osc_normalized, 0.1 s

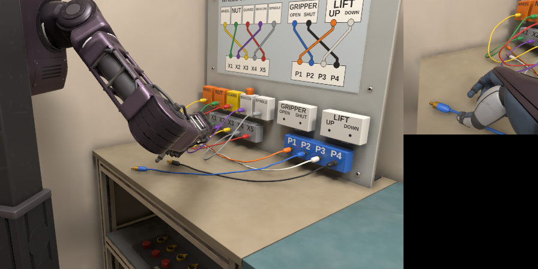R 276 -253 51, -10 65 -75, 99 15 0, 17, tips 12 19 104, 13 60 105, 6 37 63, -8 34 56, -17 32 50. Base. Camera -652 -627 408, 93 25 -28, 26 -97 1

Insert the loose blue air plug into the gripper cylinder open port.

[-0.010, 0.056, -0.032, 0.005, -0.001, -0.017, 0.58, 0.000, 0.000, 0.000, 0.000, 0.000, 0.000, 0.000, 0.000, 0.000, 0.000, 0.000, 0.000, 0.000, 0.000, 0.000, 0.000, 0.000, 0.000]
